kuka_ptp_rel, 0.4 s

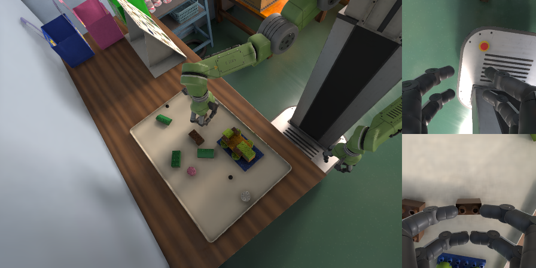R joints 10 -30 79 52 136 126 -68, 448 -257 790, 0 1 -100, -97 -24 0, 25, tips 18 -20 131, 18 21 131, -18 8 128, -18 -8 128. L joints -7 -41 -6 110 159 74 -98, 125 192 559, 0 0 -100, 11 -99 0, 40, tips 18 28 146, 18 -28 146, -18 -28 146, -18 28 146. Torso joints 663. Base. Camera 640 134 1516, -16 -43 -89, -76 62 -17

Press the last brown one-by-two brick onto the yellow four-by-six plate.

R: PTP_REL {A1 -6.23, A2 -3.21, A3 6.72, A4 2.64, A5 -6.95, A6 10.45, A7 -14.95}
R: GRIP(9.9)
R: SET_thumb({thumb_x -0.1, thumb_y 3.5, thumb_z -1.1})
R: SET_index({index_x 0.0, index_y -5.0, index_z -1.5})
R: SET_middle({middle_x 0.0, middle_y -5.2, middle_z -0.7})
R: SET_ring({ring_x 0.0, ring_y 5.1, ring_z -0.6})
L: PTP_REL {A1 0.03, A2 -0.23, A3 0.12, A4 0.42, A5 -0.13, A6 0.39, A7 -0.17}
L: GRIP(40.1)
SET_torso({t1 -2.0})
